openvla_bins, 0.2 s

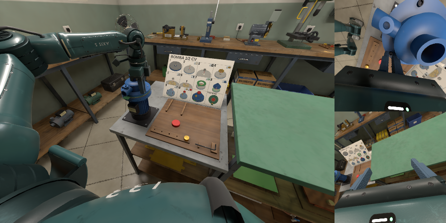R 535 66 -54, 26 -19 95, 92 36 -18, 110. L -117 -102 535, 1 74 67, 12 -67 74, 10. Base. Head 20 42. Camera 496, 0 -74 -68

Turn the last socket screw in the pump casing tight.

128 128 128 128 128 128 255 128 129 127 130 181 176 0 128 128 128 128 128
